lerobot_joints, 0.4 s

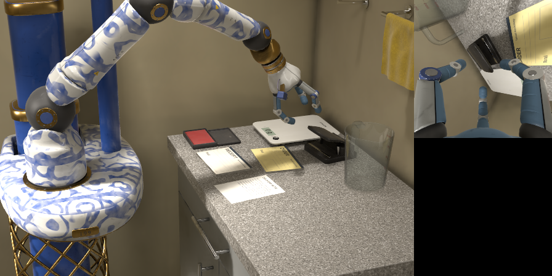R joints -74 39 32 86 -46 33 -84, 15 657 146, 2 55 -84, -84 -44 -31, 70, tips 0 -43 147, 37 21 147, -36 21 147. Torso joints 480. Camera 1573 -97 799, -88 27 -39, 30 95 -1
{"j1.pos": -74.4, "j2.pos": 39.4, "j3.pos": 32.0, "j4.pos": 85.5, "j5.pos": -46.3, "j6.pos": 32.8, "j7.pos": -84.1, "grip.pos": 49, "thumb_x.pos": 0.0, "thumb_y.pos": -43.2, "thumb_z.pos": 146.9, "index_x.pos": 37.2, "index_y.pos": 21.4, "index_z.pos": 146.6, "middle_x.pos": -36.4, "middle_y.pos": 21.2, "middle_z.pos": 146.6, "t1.pos": 480.0}

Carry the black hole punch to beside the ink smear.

{"j1.pos": -75.6, "j2.pos": 43.7, "j3.pos": 29.4, "j4.pos": 83.5, "j5.pos": -47.8, "j6.pos": 27.9, "j7.pos": -80.2, "grip.pos": 49, "thumb_x.pos": 0.0, "thumb_y.pos": -43.5, "thumb_z.pos": 146.4, "index_x.pos": 37.7, "index_y.pos": 21.6, "index_z.pos": 146.7, "middle_x.pos": -36.8, "middle_y.pos": 21.6, "middle_z.pos": 146.7, "t1.pos": 480.1}
